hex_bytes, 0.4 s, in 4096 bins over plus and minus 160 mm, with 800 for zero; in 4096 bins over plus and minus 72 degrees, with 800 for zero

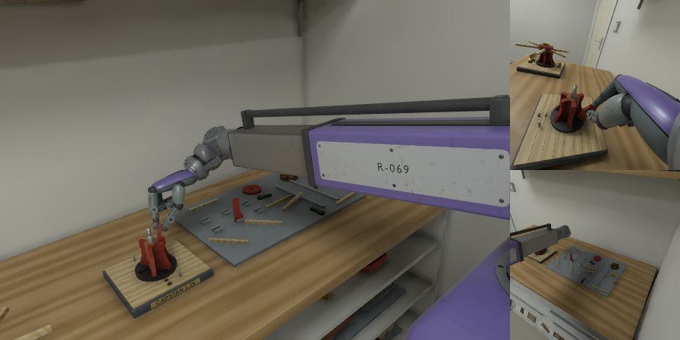R -237 400 711, -16 88 -45, -95 -27 -18, 0, tips 16 42 122, 16 60 122, 7 33 71, -8 29 64, -17 31 56. Base. Camera 498, -3 37 93, 100 7 0

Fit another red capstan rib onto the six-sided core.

80D81282B8747D0837FFF800800800800800800800800800800800800800800800800800800
